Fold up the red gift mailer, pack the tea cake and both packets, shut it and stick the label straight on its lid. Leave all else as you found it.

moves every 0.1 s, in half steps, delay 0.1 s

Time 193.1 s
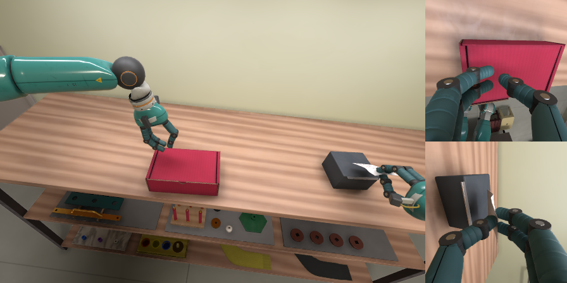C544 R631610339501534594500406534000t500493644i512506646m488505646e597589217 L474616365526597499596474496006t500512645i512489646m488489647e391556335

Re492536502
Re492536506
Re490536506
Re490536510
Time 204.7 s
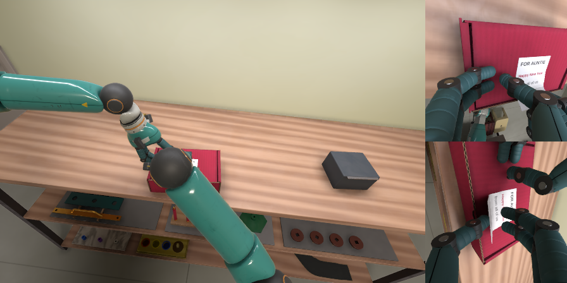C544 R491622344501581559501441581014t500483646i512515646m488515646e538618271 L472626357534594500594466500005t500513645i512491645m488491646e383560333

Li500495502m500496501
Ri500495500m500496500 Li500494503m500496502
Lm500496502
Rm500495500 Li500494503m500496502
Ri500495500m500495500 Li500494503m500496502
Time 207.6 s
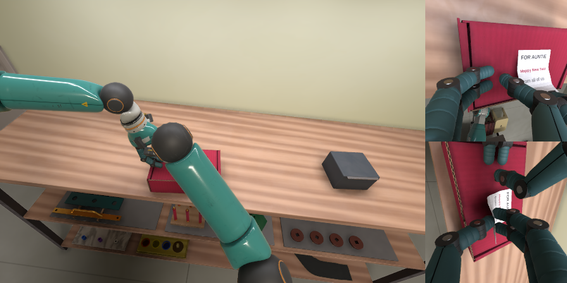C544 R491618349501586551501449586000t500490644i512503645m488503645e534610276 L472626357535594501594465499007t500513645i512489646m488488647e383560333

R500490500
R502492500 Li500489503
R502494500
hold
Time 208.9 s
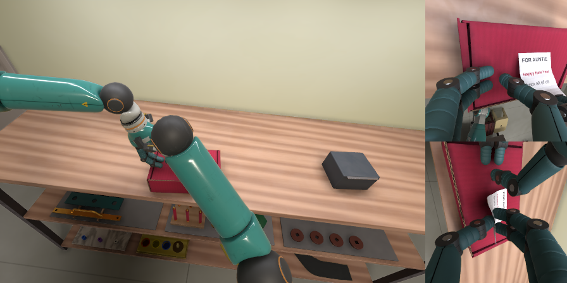C544 R491615349501587550501450587000t500490644i512503645m488503645e534608277 L472626357535594501594465499007t500513645i512489646m488488647e383560333

Li500488504
R500502502 L498510500
R500508504508500500500 L502496504498500504500
R500516504516498500500 L506480510498500508500
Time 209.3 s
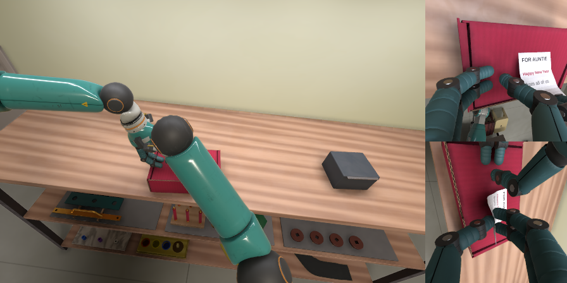C544 R491615349501586550501450586000t500490644i512503645m488503645e534608277 L472626357535594500594466499008t500513645i512488647m488488647e383560333

R500522502518498500500 L518476514500500516500m500501500
R500520502518498500500 L530480514502500522500i500501499m500502499
R502520504516498500500 L540488512500500526500i500508497m500503499
R502520504510498500500 L544494512500498528500i500510497
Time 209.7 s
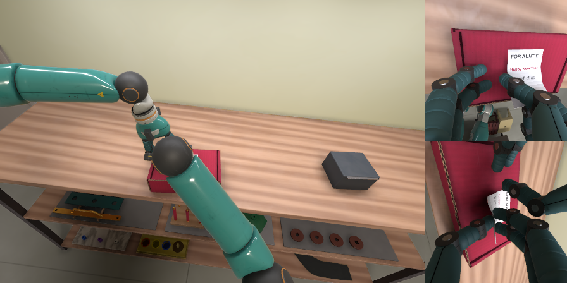C544 R491620350500579561500439579000t500490644i512503645m488503645e537614273 L477621360523597500597477499012t500513645i512480649m488487647e391558336

R500518504 L546500512502498528500
R500514504502500500500 L542502512502500524500e594490509
R500512504 L534510510500500518500
R500510502 L526516506500500510500
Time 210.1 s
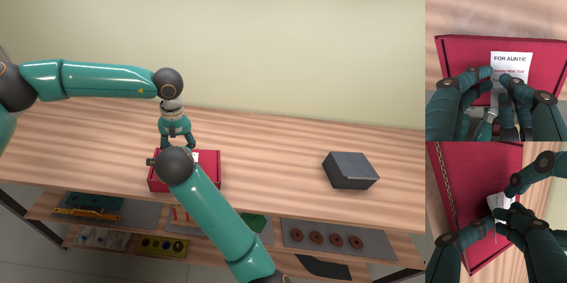C544 R491623351500577564499436577000t500490643i512503645m488503645e538618271 L486621362504600500600496500008t500513645i512488647m488488647e411556339

L514520502502500504500
L504520502
L500518500
L500514500
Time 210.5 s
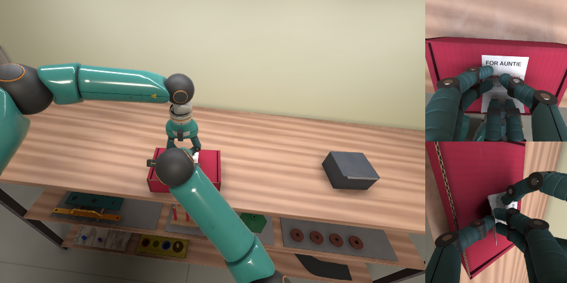C544 R492624351500577564499436577000t500490643i512503645m488503645e538618271 L488625363500600500600500500008t500513645i512488647m488488647e418558339

L500512500
L500512500
hold
L500512500
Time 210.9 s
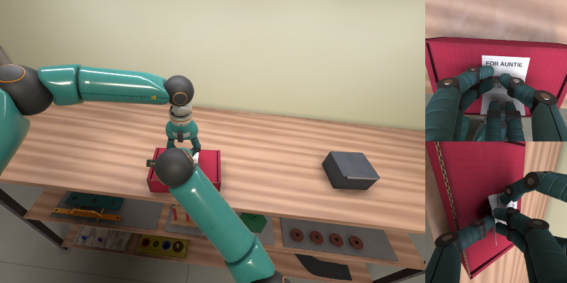C544 R491624351500577564499436577000t500490644i512503645m488503645e538618271 L488626363501600501600499500007t500513645i512489646m488489646e418558340

hold
L500512500
Rt500506497i500494497m500495498
R500496504t500502499i500498499m500498499 Lm500499500
R500494508t500499500i500501500m500501500
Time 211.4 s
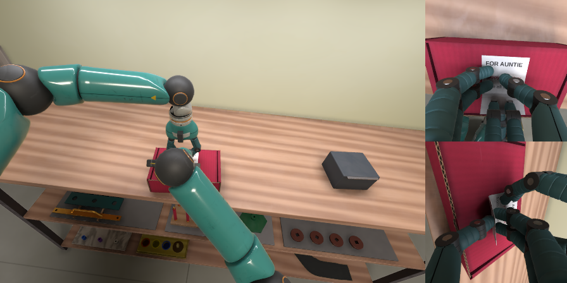C544 R491624351500577564499436577000t500490643i512503645m488503645e538619271 L488626363501600501600499500007t500513645i512489646m488489646e418558340

R500494508t500498500i500502500m500502500
R500496504t500497500i500504500m500504500
R500498500t500497499i500504500m500504500
R500498496 Lm500501500
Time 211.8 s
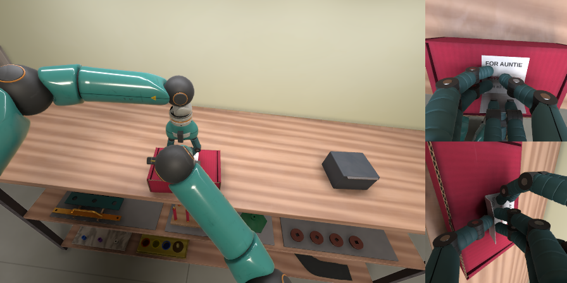C544 R491623352499577564499436577001t500486644i512505645m488505645e538617271 L488626363501600501600499500007t500513645i512488646m488488646e418558340

R500500494i500502500m500502500 Lt500500501
R500500492
R500500494 Li500500501
R500500494t500502499
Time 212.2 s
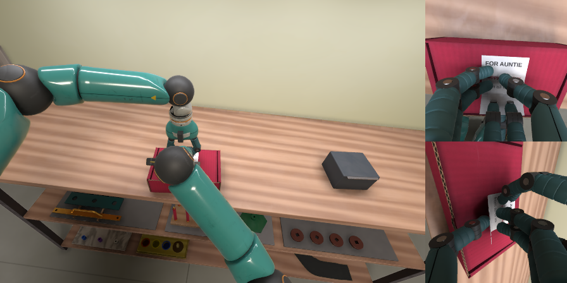C544 R491623351499577564499436577008t500483644i512508645m488508645e538618271 L488626363501600501600499500007t500512646i512488646m488488646e418558340

R500498494t500503499
R500498494
R500498494
R500498492t500504499 Lm500501501
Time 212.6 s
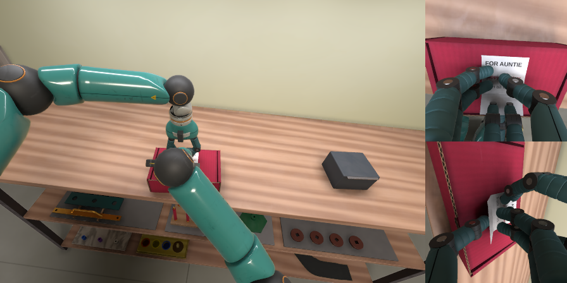C544 R491623350499577564499436577008t500483644i512508645m488508645e538618271 L488626363501600501600499500007t500512646i512488647m488488646e418558340

hold
R500496494t500504498 Lt500501500
hold
hold
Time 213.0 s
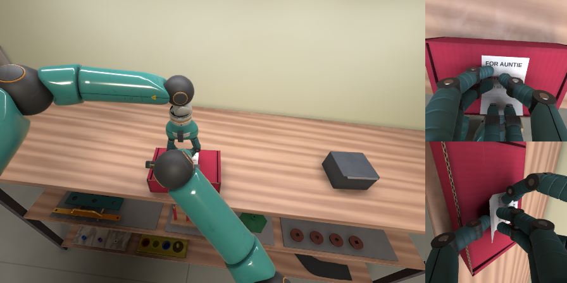C544 R491623349499577564499436577006t500485644i512508645m488508645e538619270 L488626363501600500600499500006t500512646i512489647m488489647e418558340

Lt500501500m500499501
hold
Rt500502498
R502498498
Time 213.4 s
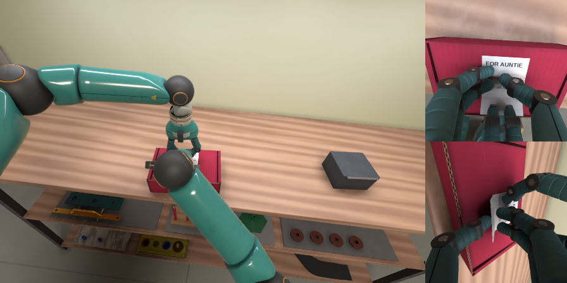C544 R491623349499577564499436577006t500486644i512508645m488508645e538619270 L488626363501600500600499500006t500513646i512489647m488490646e418558340

R502498496 Lm500498501
R502500494
R500500492e508498498 Li500498501
R500498492
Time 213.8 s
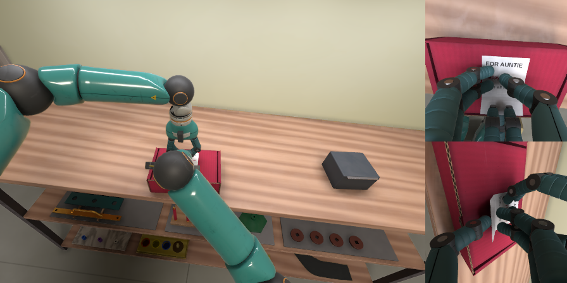C544 R491623348499577564499436577006t500485643i512508645m488508645e539619270 L488626363501600500600499500006t500513645i512489646m488490646e418558340

R500498492 Lm500497501
R502502494t500499502i500505501m500505501
R502504498i500506501
R502504498t500498503m500505501 Li500498501
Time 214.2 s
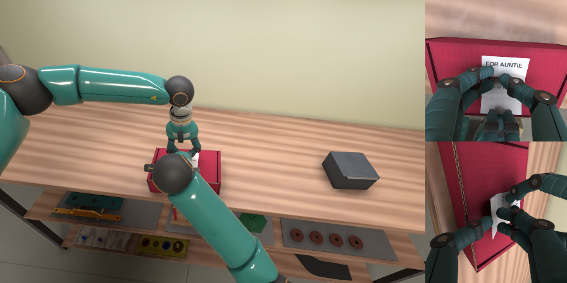C544 R491623347499577564499436577005t500487643i512509645m488509645e540619270 L488626363501600501600499500006t500513645i512489646m488489647e418558340

R500504498
R500502498t500499501 Lm500497501
hold
hold
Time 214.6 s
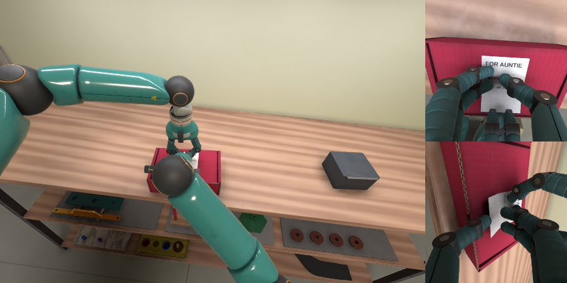C544 R491623346500577564499436577012t500485645i512514646m488514646e540620269 L488626363501600501600499500006t500512645i512489646m488489646e418558340

hold
R508492476500498500500i500501500m500501500 L498512498
R516482452 L498512492m500497501
R530478448500492500500 L498512482
